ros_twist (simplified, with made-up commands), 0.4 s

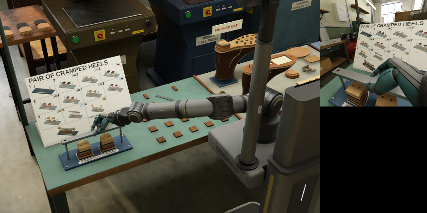R 316 633 114, 1 73 -68, 100 0 2, 9, tips 13 24 104, 13 54 105, 5 37 53. Base. Camera -928 919 1133, 74 -34 -59, -43 -90 -2

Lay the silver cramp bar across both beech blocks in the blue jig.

twist: {linear: {x: 0.003, y: -0.002, z: -0.009}, angular: {x: 0.00, y: 0.00, z: 0.00}}
gripper: {position: 0.000}
thumb: {thumb_x: 0.000, thumb_y: 0.000, thumb_z: 0.000}
index: {index_x: 0.000, index_y: 0.000, index_z: 0.000}
middle: {middle_x: 0.000, middle_y: 0.000, middle_z: 0.000}
cmd_vel: {linear: {x: 0.000, y: 0.000}, angular: {z: 0.000}}
